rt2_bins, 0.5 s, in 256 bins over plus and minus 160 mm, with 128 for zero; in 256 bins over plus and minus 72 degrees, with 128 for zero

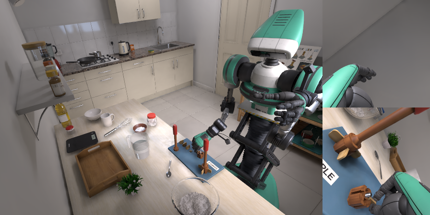R 444 -158 43, 11 -40 -91, 99 -4 14, 0, tips 15 38 124, 16 54 126, 6 44 68, -10 41 61, -21 40 55. L 570 234 583, 81 -58 11, -57 -81 -14, 96, tips 15 12 123, 21 -106 124, 4 -106 125, -13 -107 122, -28 -104 102. Base. Camera 1086 430 855, -49 -72 -49, -79 60 -8

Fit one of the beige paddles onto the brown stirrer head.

0 127 128 126 128 127 121 255 128 128 128 128 128 128 128 128 128 128 128 128 128 128 128 128 128 128 128 128 128 0 128 128 128 128 128 128 128 128 128 128 128 128 128 128 128 128 128 128
